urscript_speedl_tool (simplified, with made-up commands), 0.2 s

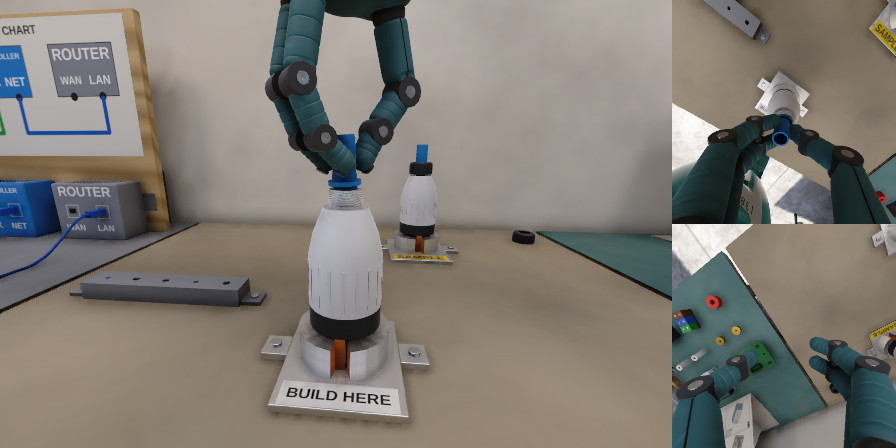R 340 -44 222, 0 100 0, -83 0 56, 56, tips 0 -37 145, 12 36 146, -12 36 146. L 8 1 210, 0 100 -1, 90 0 44, 6, tips 0 12 145, 12 -12 147, -12 -9 147. Base. Head 6 14. Camera 1016, 0 25 97, 100 0 0

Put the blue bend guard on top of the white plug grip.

right: speedl(in_tool([0.000, 0.000, 0.000, 0.00, 0.00, 0.00]), a=5)
right: rq_move(141)
right: set_thumb([0.000, 0.000, 0.000])
right: set_index([0.000, 0.000, 0.000])
right: set_middle([0.000, 0.000, 0.000])
left: speedl(in_tool([0.000, 0.000, 0.014, 0.00, 0.00, 0.00]), a=5)
left: rq_move(255)
left: set_thumb([0.000, 0.000, 0.000])
left: set_index([0.000, 0.000, 0.000])
left: set_middle([0.000, 0.000, 0.000])
set_base([0.000, 0.000, 0.00])
set_head([0.00, 0.00])
